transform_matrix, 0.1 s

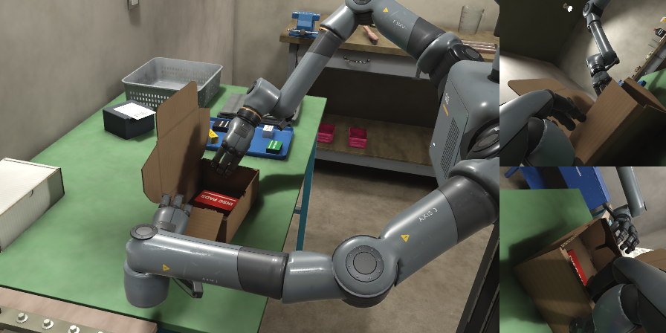R 614 -114 919, 43 6 -90, 1 100 7, 5, tips 17 35 123, 24 56 124, 6 55 124, -13 55 120. L 655 169 926, 25 -72 -64, 10 68 -73, 85, tips 17 4 123, 28 -97 125, 6 -97 125, -17 -98 121. Base. Camera 381 963 1548, 14 -86 -49, -98 -18 5
right matrix: -0.905 0.006 0.426 0.614 0.036 0.997 0.062 -0.114 -0.424 0.072 -0.903 0.919; gripper: 0.005; thumb: 0.017 0.035 0.123; index: 0.024 0.056 0.124; middle: 0.006 0.055 0.124; ring: -0.013 0.055 0.120
left matrix: -0.965 0.096 0.245 0.655 -0.117 0.679 -0.725 0.169 -0.236 -0.728 -0.644 0.926; gripper: 0.085; thumb: 0.017 0.004 0.123; index: 0.028 -0.097 0.125; middle: 0.006 -0.097 0.125; ring: -0.017 -0.098 0.121
base: 0.000 0.000 0.000

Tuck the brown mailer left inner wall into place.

right matrix: -0.905 0.006 0.424 0.614 0.036 0.997 0.063 -0.114 -0.423 0.072 -0.903 0.917; gripper: 0.000; thumb: 0.019 0.049 0.119; index: 0.023 0.050 0.122; middle: 0.006 0.052 0.123; ring: -0.013 0.054 0.120
left matrix: -0.965 0.094 0.246 0.656 -0.118 0.682 -0.722 0.167 -0.236 -0.725 -0.647 0.927; gripper: 0.083; thumb: 0.017 0.001 0.123; index: 0.028 -0.095 0.125; middle: 0.006 -0.095 0.125; ring: -0.017 -0.096 0.121
